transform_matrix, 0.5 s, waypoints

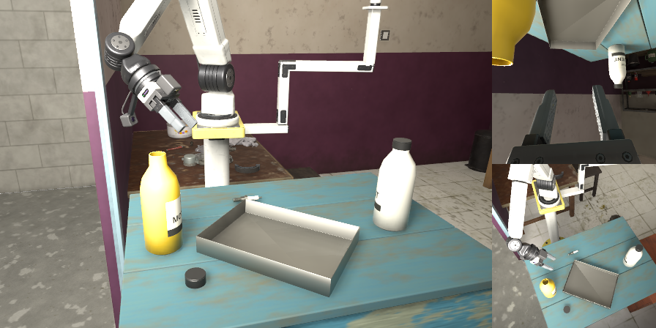R 568 -85 230, 38 64 -67, -90 44 -9, 40. Camera 1285 -56 405, -93 12 -34, 12 99 1
matrix: -0.237 -0.896 0.376 0.568 -0.632 0.436 0.641 -0.085 -0.738 -0.086 -0.669 0.230; gripper: 0.040

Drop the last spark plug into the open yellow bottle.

matrix: -0.161 -0.969 0.187 0.510 -0.951 0.203 0.232 -0.008 -0.263 -0.141 -0.954 0.191
